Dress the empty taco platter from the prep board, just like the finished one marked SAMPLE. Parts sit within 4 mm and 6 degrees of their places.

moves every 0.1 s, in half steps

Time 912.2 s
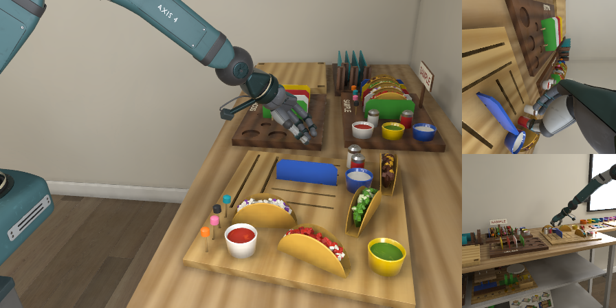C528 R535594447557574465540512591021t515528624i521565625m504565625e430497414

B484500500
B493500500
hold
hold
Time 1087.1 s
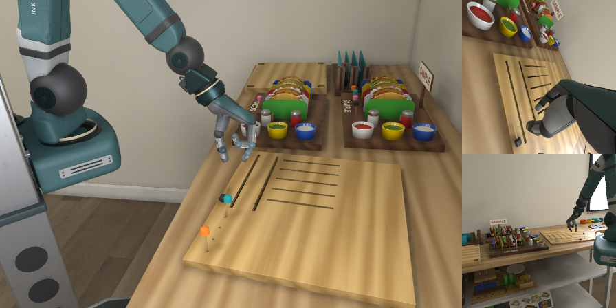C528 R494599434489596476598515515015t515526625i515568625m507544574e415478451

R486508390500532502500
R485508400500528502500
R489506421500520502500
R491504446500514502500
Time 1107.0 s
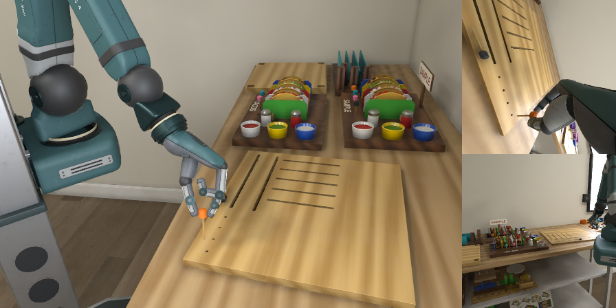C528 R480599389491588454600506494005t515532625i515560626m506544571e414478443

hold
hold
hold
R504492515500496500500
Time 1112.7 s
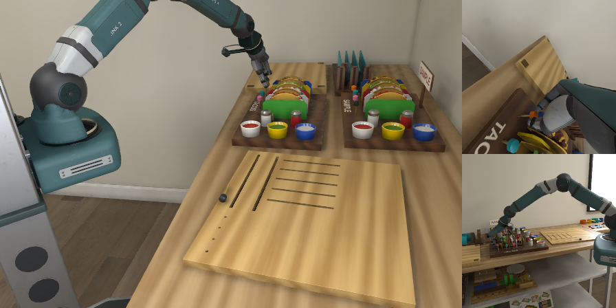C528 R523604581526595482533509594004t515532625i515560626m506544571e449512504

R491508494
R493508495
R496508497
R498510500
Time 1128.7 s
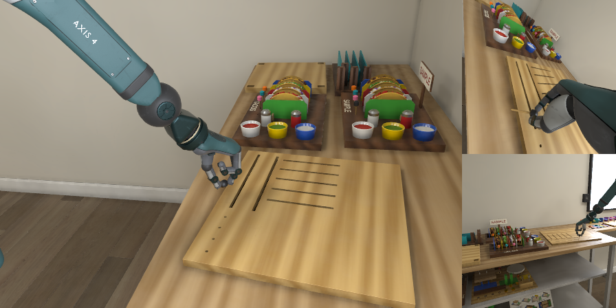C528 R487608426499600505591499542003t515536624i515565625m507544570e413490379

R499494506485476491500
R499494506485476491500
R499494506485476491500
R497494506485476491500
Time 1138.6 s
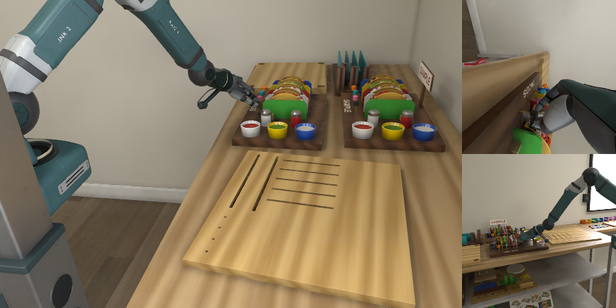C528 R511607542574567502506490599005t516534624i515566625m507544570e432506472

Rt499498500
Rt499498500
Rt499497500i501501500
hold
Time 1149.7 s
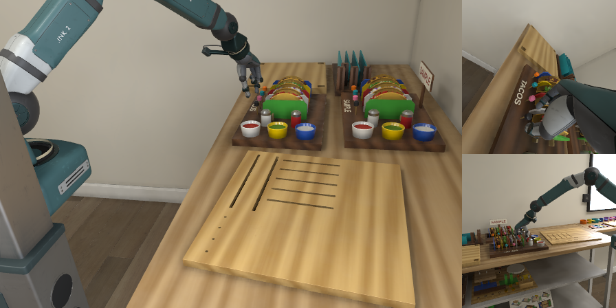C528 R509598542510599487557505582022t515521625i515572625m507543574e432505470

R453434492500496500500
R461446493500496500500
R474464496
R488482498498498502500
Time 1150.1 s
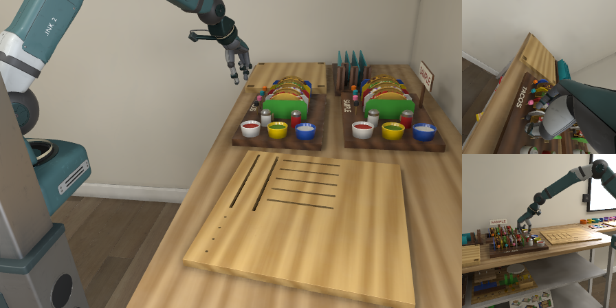C528 R501586541511599488555505583022t515521625i515572625m507543574e425496465

hold
hold
hold
hold
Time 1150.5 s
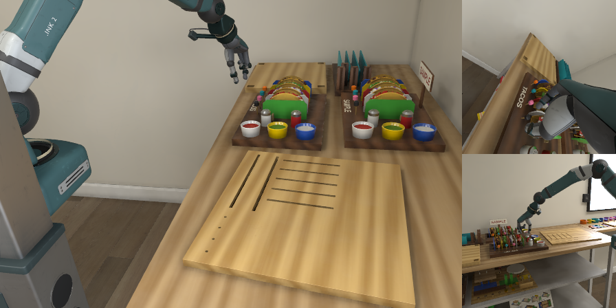C528 R500586541510599487554506584022t515521625i515572625m507543574e425496465

hold
hold
hold
hold
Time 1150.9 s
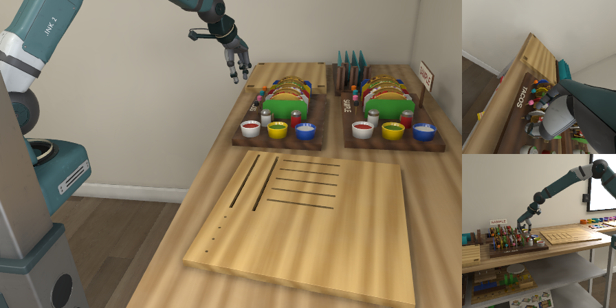C528 R500586541510599487554506584022t515521625i515572625m507543574e425496465

done
